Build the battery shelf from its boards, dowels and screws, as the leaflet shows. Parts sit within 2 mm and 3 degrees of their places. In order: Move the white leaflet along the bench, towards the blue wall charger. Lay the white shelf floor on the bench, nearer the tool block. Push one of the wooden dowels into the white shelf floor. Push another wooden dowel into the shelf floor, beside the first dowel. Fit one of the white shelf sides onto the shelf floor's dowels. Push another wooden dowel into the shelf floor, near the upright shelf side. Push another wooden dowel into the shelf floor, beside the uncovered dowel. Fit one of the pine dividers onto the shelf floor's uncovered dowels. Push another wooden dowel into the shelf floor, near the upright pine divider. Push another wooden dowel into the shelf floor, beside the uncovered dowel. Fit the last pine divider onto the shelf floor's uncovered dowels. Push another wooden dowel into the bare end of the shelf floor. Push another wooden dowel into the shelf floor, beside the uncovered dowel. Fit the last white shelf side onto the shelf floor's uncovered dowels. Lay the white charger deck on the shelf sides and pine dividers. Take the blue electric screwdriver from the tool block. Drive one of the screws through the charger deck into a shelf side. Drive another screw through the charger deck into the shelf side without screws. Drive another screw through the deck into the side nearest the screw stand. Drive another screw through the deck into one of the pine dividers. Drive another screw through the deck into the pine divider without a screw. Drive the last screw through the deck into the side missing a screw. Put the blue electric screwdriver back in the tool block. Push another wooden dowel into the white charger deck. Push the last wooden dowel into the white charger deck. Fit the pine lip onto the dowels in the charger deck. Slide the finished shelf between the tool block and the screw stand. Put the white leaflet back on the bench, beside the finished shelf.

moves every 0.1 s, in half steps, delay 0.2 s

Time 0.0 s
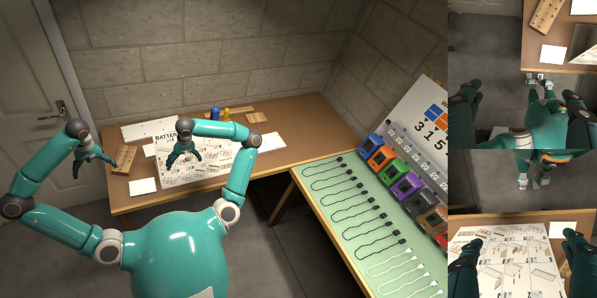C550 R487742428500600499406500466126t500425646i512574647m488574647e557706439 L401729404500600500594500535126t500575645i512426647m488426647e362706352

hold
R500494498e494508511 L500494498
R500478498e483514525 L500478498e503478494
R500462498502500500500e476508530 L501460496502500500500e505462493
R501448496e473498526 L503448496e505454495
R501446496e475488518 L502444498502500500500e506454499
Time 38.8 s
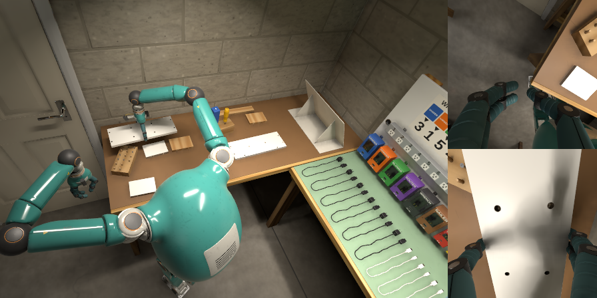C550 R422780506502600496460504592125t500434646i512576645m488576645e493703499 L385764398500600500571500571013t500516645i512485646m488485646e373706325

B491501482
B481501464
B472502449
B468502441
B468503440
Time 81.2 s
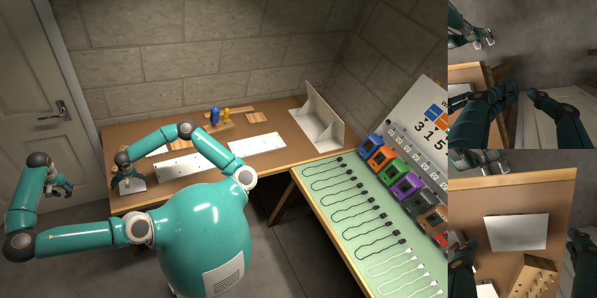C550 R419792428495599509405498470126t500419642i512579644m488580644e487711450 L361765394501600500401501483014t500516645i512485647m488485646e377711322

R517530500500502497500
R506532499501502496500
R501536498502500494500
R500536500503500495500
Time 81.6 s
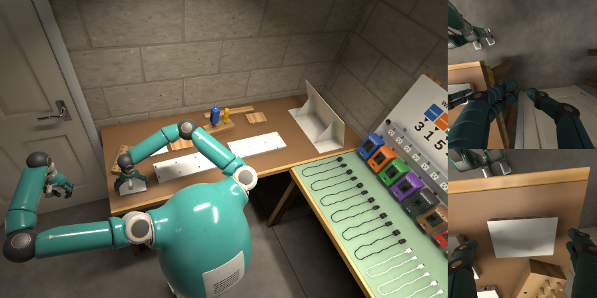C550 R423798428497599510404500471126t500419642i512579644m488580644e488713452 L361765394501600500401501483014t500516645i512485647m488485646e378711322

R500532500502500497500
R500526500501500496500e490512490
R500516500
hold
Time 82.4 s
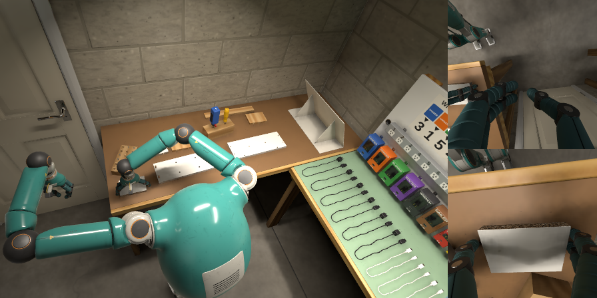C550 R422805428499599510404502471126t500426645i512579643m488574645e485717450 L361765394501600500401501483014t500516645i512485647m488485646e377712322

Rt500491497i500492503
Rt500491498i500503499m500496502
Rt500501501i500499501m500488503
Rt500518507i500488505m500478504
Rt500527508i500481507m500472504
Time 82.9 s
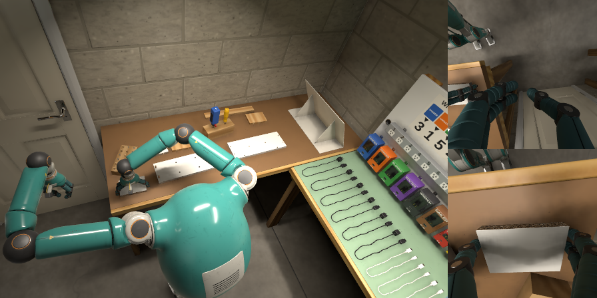C550 R422805428499599510404502471126t500421643i512579643m488574645e485717450 L361765394501600500401501483014t500516645i512485647m488485646e377712322

Rt500523506m500473504
Ri500482506
Rm500473504
hold
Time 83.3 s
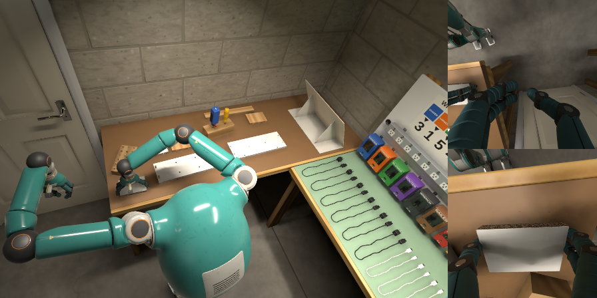C550 R422804428499599510404502471126t500429646i512577644m488571645e485717450 L361765394501600500401501483014t500516645i512485647m488485646e377712322

Rm500472504
hold
R504496501
R504476501
R502454501502502497500i500489504m500470504
R500438500501508498500 L500500500
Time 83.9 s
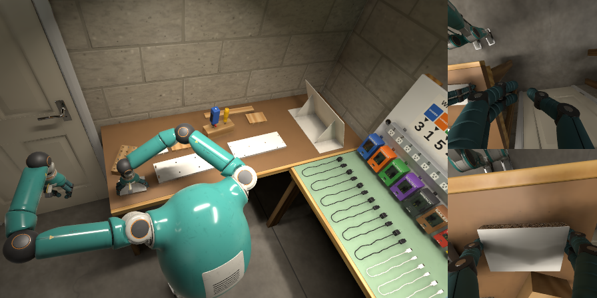C550 R423802428500599511404503471125t500429646i512572646m488570645e486716450 L361765394501600500401501483014t500516645i512485647m488485646e377712322

R500440500501520498500 L510500507500508500500
R502450504498538499500t500522505i500492502m500472504e506470492 L526500518500524500500
R506462509491548499500e512478504 L542498531500540500500
R511470515480550501500e524492529 L555498540500552500500
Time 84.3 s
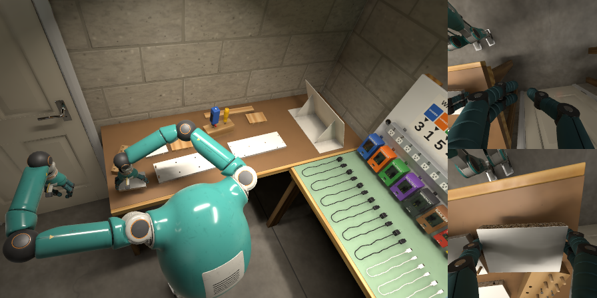C550 R423790428502599510401504486126t500428646i512572647m488570645e487709449 L363765396501600500400501491014t500516645i512485647m488485646e377711323

R518480520472546502500e539504552 L563500546500560500500
R521486526467542506500e547508562 L566496548500564500500
R522490525464540509500e558510567 L566496546500562500500
R523494523463540511500e567518571 L567498544498562499500e502470550
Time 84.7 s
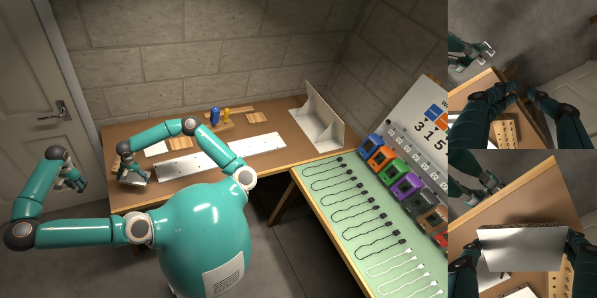C550 R425785431502600494401503517126t500428646i512572646m488570645e492709455 L374765404500600500404501528014t500516645i512485647m488485646e377707328

R523492523463538515500i500494502m500471504e574518569 L566496546500562500500e505466552
R523494523463538518500 L565496547500562500500e507468556
R526496523466538520500 L563500546501560498500
R526496523468538522500 L566498546501562498500
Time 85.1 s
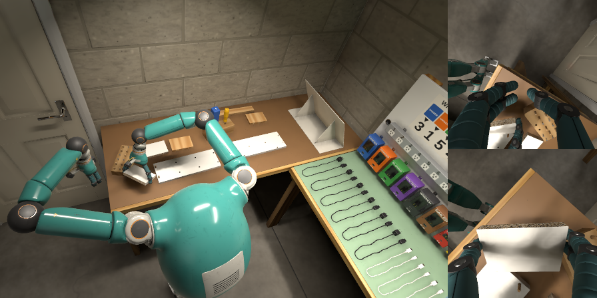C550 R430784436487594469410502544126t500428646i512572646m488570645e506711469 L388764414500600499427501568014t500516645i512485647m488485646e377700339

R524496522470536523500 L564498545500562500500
R524498522470538525500 L564496545500562500500
R524498522472538529500m500470504 L563496546500560500500e519480564
R525498520476538532500 L565496547500560500500e524480568
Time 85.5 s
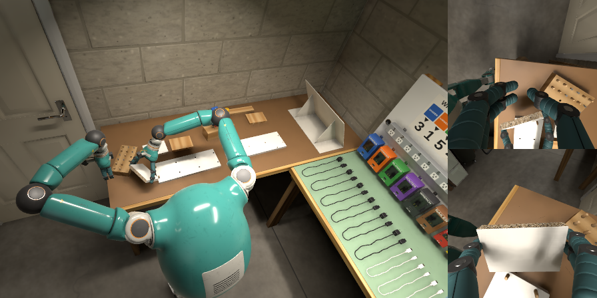C550 R435782441458578455429502570126t500428646i512572646m488570645e530719483 L404763425500600499471501596014t500516645i512485647m488485646e380695356

R525500520477538533500 L566498546500562500500e523486565
R526500518479536534500 L564498545501562498500e525492566
R523498516480528532500i500495502m500469504 L557498540501556498500
R520496514483514532500 L548498533500546500500
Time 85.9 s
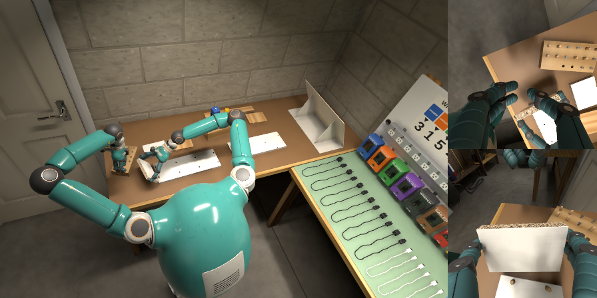C550 R440782446428557460451501587126t500428646i512572646m488570645e549723487 L418763435499600499517501599014t500516645i512485647m488485646e385692371

R519500515485506531500 L541500529500538500500
R519502518487504530500 L538498529500536500500
R518500520487502530500 L537498528501534498500
R518500520488502528500 L534498524501534498500
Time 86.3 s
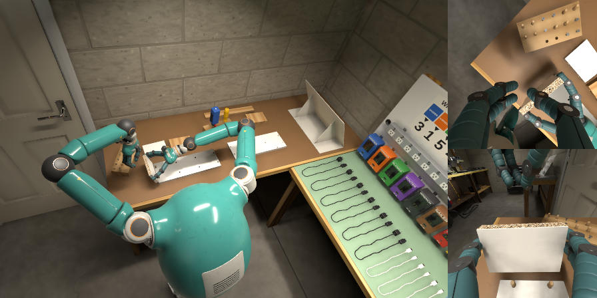C550 R443781449415534460458501591126t500428646i512572646m488570645e564744487 L428762442499600499547502588014t500516645i512485647m488485646e389692380

R519502518488502528500i500496501m500468504 L534498524500534500500
R521498522491500523500 L531498522500530500500
R525498527492500514500 L528500519500526500500e521498526
R518496520 L520500514500518500500
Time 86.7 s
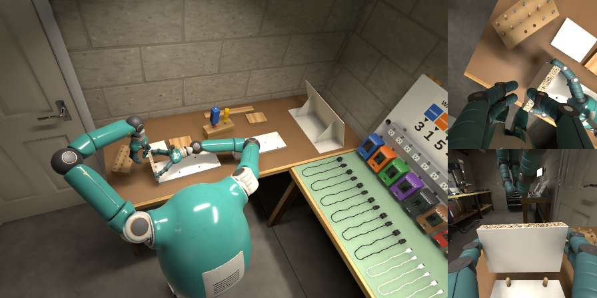C550 R448781454410514459459500591126t500428646i512572646m488570645e575771478 L435762447499600499567501574014t500516645i512485647m488485646e393692388

R507498507 L508500506500508500500
hold
R498500499499500502500
Ri500497501m500467504 L500500500
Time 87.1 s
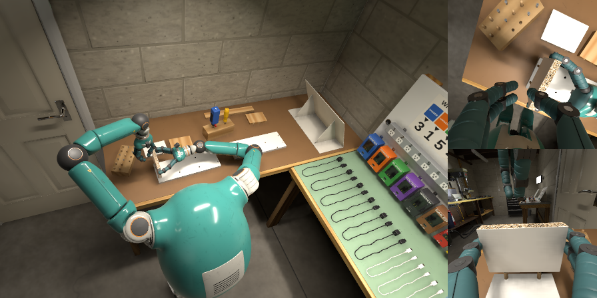C550 R450780457410511459459501591126t500428646i512572646m488570645e578774476 L438762449499600499573501568014t500516645i512485647m488485646e395692390

hold
hold
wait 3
R500506497i500498501m500466505
R501510496
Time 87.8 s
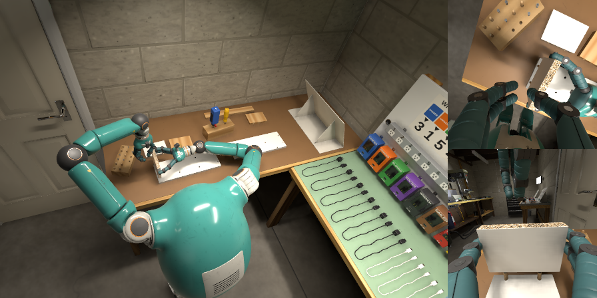C550 R450780456409510459459501591126t500428646i512572646m488570645e578775475 L438762449499600499573501568014t500516645i512485647m488485646e395692390

R502512494e501502496
R501510496e500502497 L502502501
R500510497e500506497 L508510503
R501512498e500508497 L514522508
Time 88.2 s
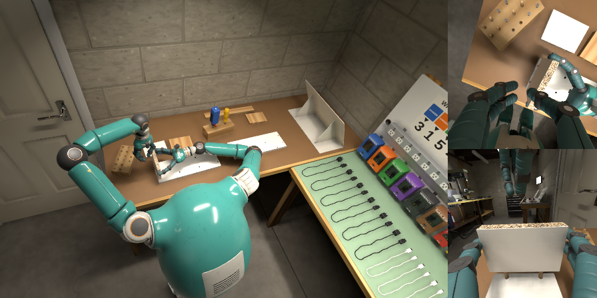C550 R450782455409510459459501591126t500428646i512573646m488570646e578775475 L438761449499600499573501568014t500516645i512485647m488485646e395692390

R500506500e500504497 L518526510501500498500
R500506500i500499500m500465504e500504497 L520528509
R500508500e500506497 L519526508
R500508500e500506497 L517522507503500500500
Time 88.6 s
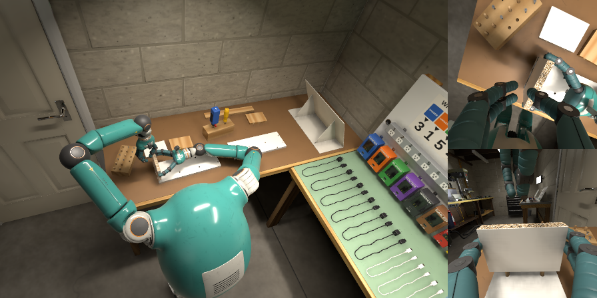C550 R450784455409510459459501591126t500428646i512573646m488570646e578777474 L441766451500600499573501568014t500516645i512485647m488485646e397694394

R500508500e500504497 L509512504
Re500502497 L503504502
hold
hold
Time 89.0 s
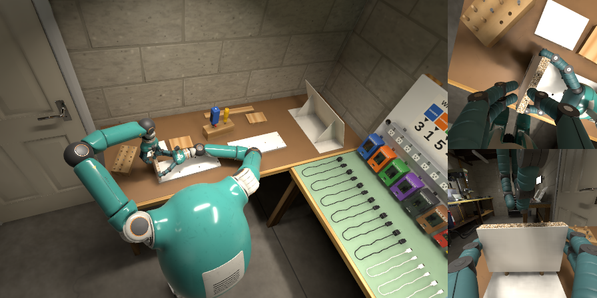C550 R450784455409510459459500591126t500428646i512573646m488570646e577777474 L444770452500600501573500568014t500516645i512485647m488485646e398694396

hold
L500512500
L499522502500502500500
L499524502
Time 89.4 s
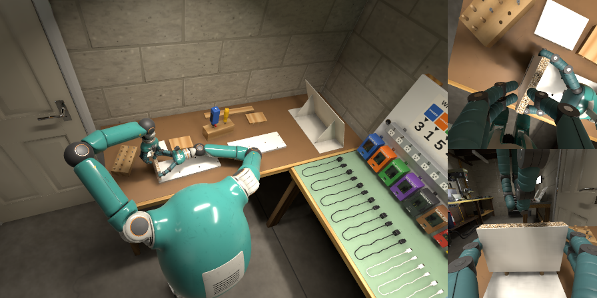C550 R450784455409510459459501591126t500428646i512573646m488570646e577777473 L444771452500600501573500568014t500516645i512485647m488485646e398695396

R502506501 L499520502
L500518500
Rt500516504m500474504 L500518500
R502504501500500500500t500505502i500499500m500491502 L498518499
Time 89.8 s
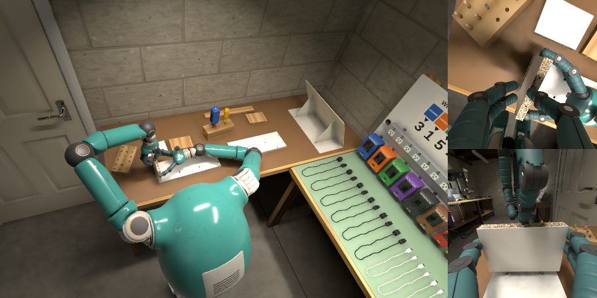C550 R450784455409510459459501591126t500428646i512573646m488570646e578778473 L444775452500600501574499567013t500515645i512485647m488485646e397697397

Rt500499500i500501500m500501500
Rt500498500i500503500m500502500 Lt500503502
Rt500497499i500504500m500503501 Lt500504503
Rt500496498i500504499m500503501
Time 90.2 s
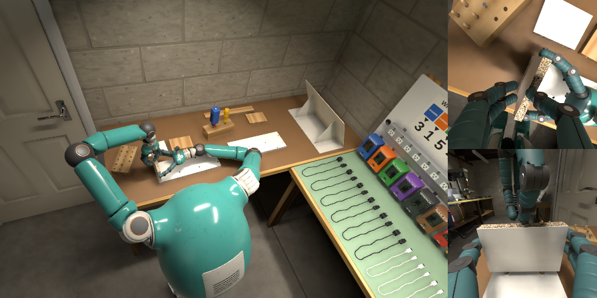C550 R450785455409510459459500591126t500426646i512574645m488572645e578778473 L444775453501600502574498567012t500514644i512485647m488485646e397697397

Rt500494497i500503499m500507499 Lt500505503
Rt500497498m500504498
Ri500501499m500502499 Lt500506503
hold
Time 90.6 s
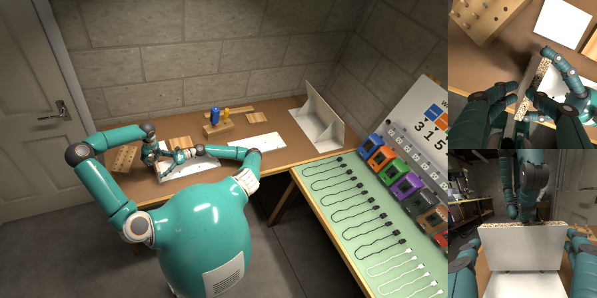C550 R451785455409510459459501591126t500421644i512578645m488578645e578778473 L444775453501600502574498567011t500514644i512485647m488485646e397697397

Lt500507503
hold
R499498502 Lt500507503
R497482500504500501500 Lt500508503
R498464499509502501500 Lt500508504
R500452497513502502500i500499500
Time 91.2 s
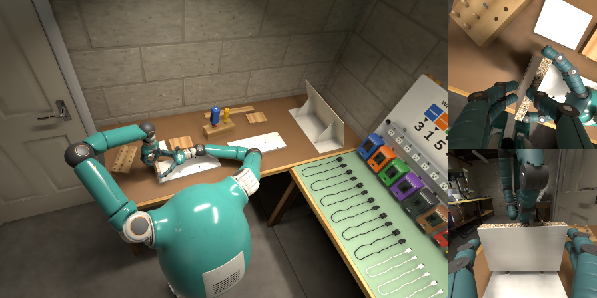C550 R450783455409510459459499591126t500422643i512579644m488578644e578777474 L444775453501600502574498567012t500514645i512485647m488485646e397697397

R498450499514502500500 Lt500508504
R497458500512502501500
R499470502507502500500 Lt500509503
R500486500503500500500
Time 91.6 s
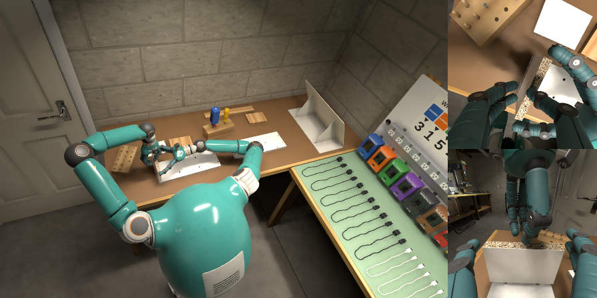C550 R450774455409513462460490591126t500421643i512577644m488578644e578766478 L444775453501600502574498567013t500515646i512485647m488485646e397697397

hold
Lt500509503
Rt500505502i500499501m500495502
Rt500513502i500491502m500487502
R499500502
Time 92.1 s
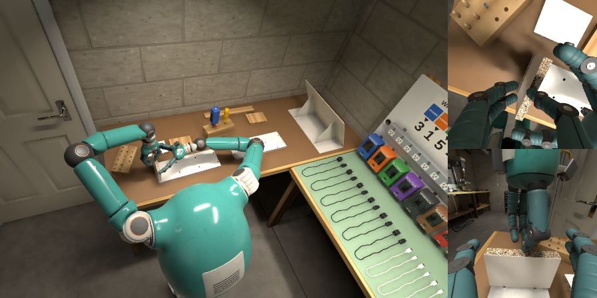C550 R450772455409514462460489591126t500421643i512577644m488578644e578764479 L444775452501600502574498567013t500515645i512485647m488485646e397697397

Ri500490502m500489501 Lt500509503
Rt500509500i500486501m500488500 Lt500510503
Ri500487500m500488500
Rt500506500i500488500m500495500
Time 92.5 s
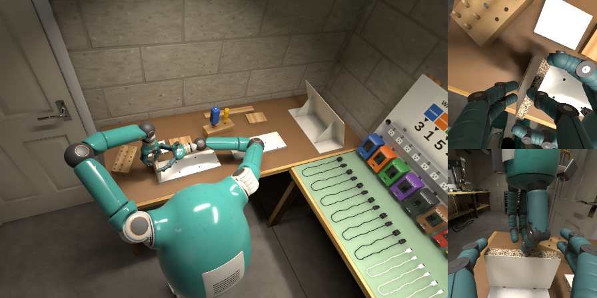C550 R450772455409514462460489591112t500435645i512566647m488563647e578764479 L444775452501600502574498567013t500516645i512485647m488485646e397697397

Rt500505500i500495500m500495500
Rt500505500i500496500
Rt500498500i500496500m500496500
Rt500505501i500490500m500490500
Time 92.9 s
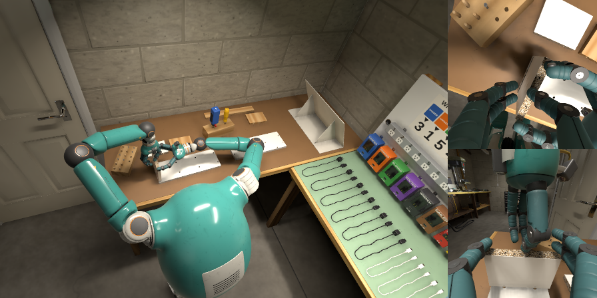C550 R450772454409514462460489591095t500443646i512555646m488555647e578764479 L444775452501600502574498567014t500516645i512485647m488485646e397697397

Rt500502500i500499500m500499500
Rt500510500i500495500m500494500
R499500502t500501499i500504500m500504500
R499498502
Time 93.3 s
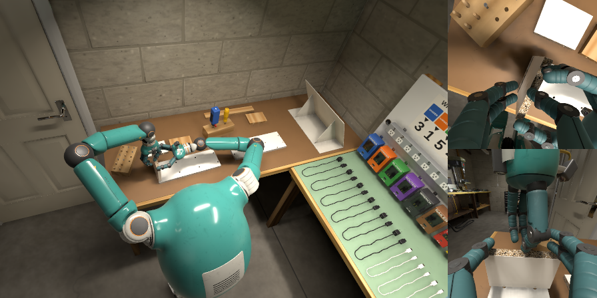C550 R450772454409514462460489591086t500447646i512550647m488550647e578764479 L444775452501600502574498567014t500516645i512485647m488485646e397697397

Ri500504500
Re500492503 Lt500509502
R500500503
R500498503
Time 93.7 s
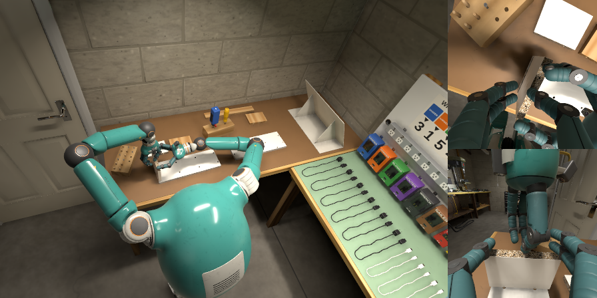C550 R450771454409514462460489591089t500446645i512552647m488552647e578763480 L444775452501600502574498567014t500516645i512485647m488485646e397697397

Lt500508503
hold
R500508500
R500516500
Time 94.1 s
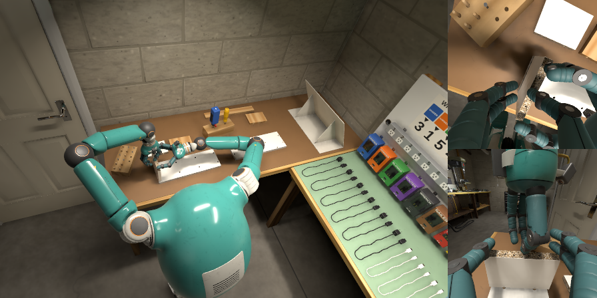C550 R450771455409514462460489591089t500446645i512553647m488552647e578762480 L444775452501600502574498567014t500516644i512485647m488485646e397697397

R499520502
R499518502 Lt500507504
R499520502 L500520500
R499522502 L500526500
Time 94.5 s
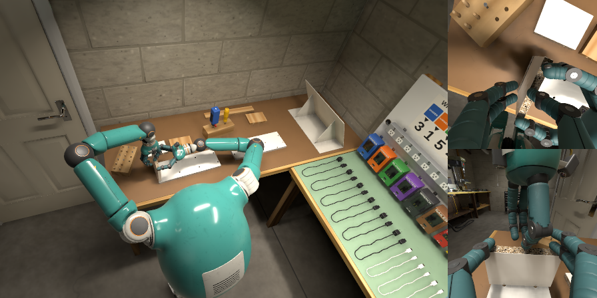C550 R450774454409514462460489591089t500446645i512553646m488552647e578765479 L444775452501600502574498567014t500516645i512485647m488485646e397697397

R500524503 L498530499
R500528503 L498532499
R500534503 L497534498
R500536503t500499500 L497536498
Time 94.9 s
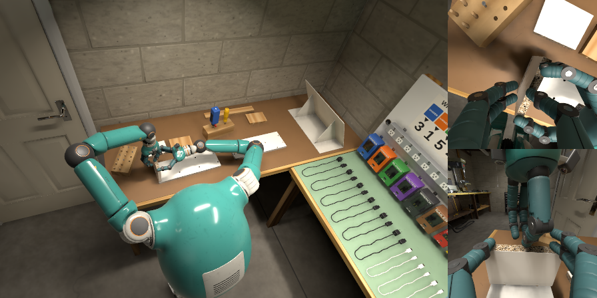C550 R450776454408513462461490591089t500447645i512553646m488553647e578768478 L444776453501600503574498567012t500514645i512485647m488485646e397698397

R499534504 L497534498t500510504
Rt500498500
Lt500511505
Rt500497501 Lt500512505
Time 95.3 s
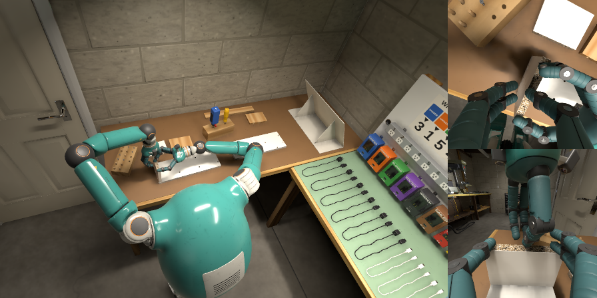C550 R450777454409512461460491591089t500447645i512553646m488554646e578770477 L444778453501600503574497567011t500513644i512485647m488485646e397698398

R499530504 L495530497
R499534504499502494500 L495538497
R498538503494502491500t500497500 L495546497t500513505
R498538503496502492500t500496500 L493548495t500514506
R500538503m500498500 L493548495t500515506
R497502505498500499500t500496499 L497502505500500500500t500517507
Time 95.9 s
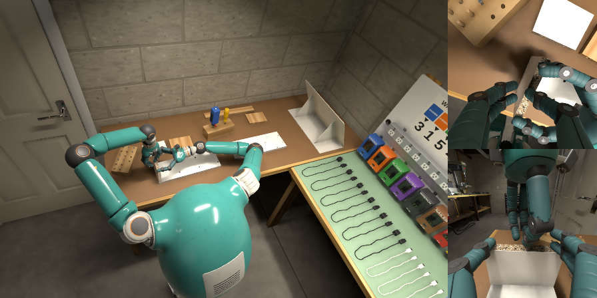C550 R450778454409512461460492592089t500447646i512553646m488554646e578771477 L445778453501600504574496567010t500512643i512485647m488485646e396699398

hold
Rt500496499m500498501 L498504506t500515505
Lt500509502
Rt500499500m500501501 Lt500506501
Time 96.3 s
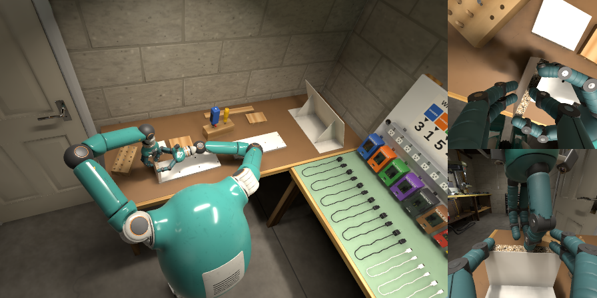C550 R450778455409512461460492591091t500444645i512553646m488551646e578771477 L444778454502600505574495567018t500521648i512485647m488485646e396699397

R502492501501500496500t500491499i500508500m500509500 L498494499t500498499
R508474503505500489500t500481498i500517500m500519499 L497478491t500495498
R525454510507502476500t500479498i500520499m500525497 L485466497499496502500t500492498
R548442519504504456500t500483497i500521496m500522495e528334522 L463468515496486502500t500492498
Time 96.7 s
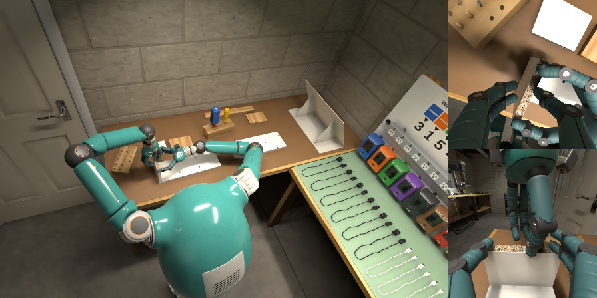C550 R450776455409514462460492591099t500439645i512556647m488556647e578764479 L444777453502600504574496567024t500526649i512485647m488485646e396698396

R572450530504506449500t500504501i500500499m500499500 L440486534496478502500t500494498
R589472537509504452500t500501501i500503500m500500501 L423510544498474503500
R600492538514502456500t500499500i500502500m500501500 L416532547497470505500t500498499
R602496539516500460500t500495499m500505499 L419540546497470505500
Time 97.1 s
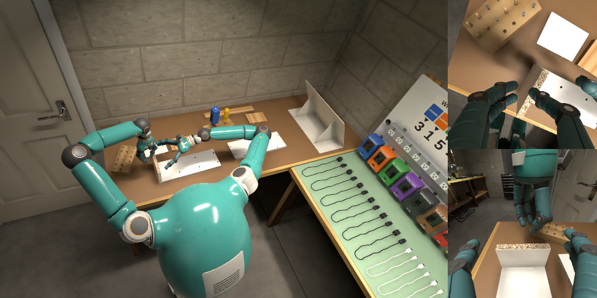C550 R463766460416543466462500593126t500425644i512573645m488574645e588734480 L434772458500600502565498576015t500518646i512485647m488485646e395698395

R602498539516500460500 L423544544495470504500e504530525
R603498538516498460500 L420546544495470504500
R601498536516498460500 L426548543497470505500
R602498539517498458500 L431550540497470505500
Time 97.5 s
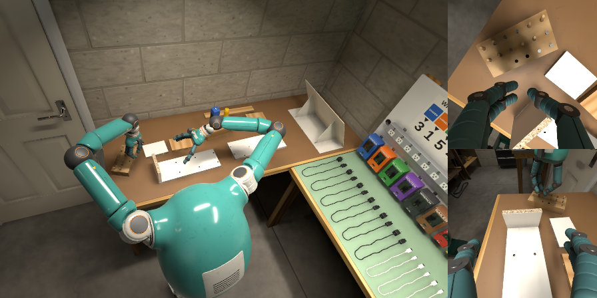C550 R482765467431566472463500593126t500422643i512577645m488577645e597724473 L419779466497600499549502587014t500517646i512485647m488485646e395703399

R600500538515498457500 L451548529498476503500
R600500535514500459500 L476542513498484503500
R601500536516500460500 L495528504499490502500
R601500536517498458500 L500514500
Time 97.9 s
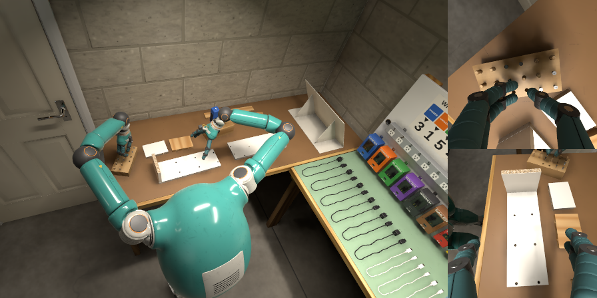C550 R505765475454587481463500593126t500422643i512577645m488577645e604717466 L405789474495600495530506595014t500517646i512485647m488485646e397712405

R599502537516498460500
R595502535515498461500 L500502500
R582502530512498465500
R557502520508498474500
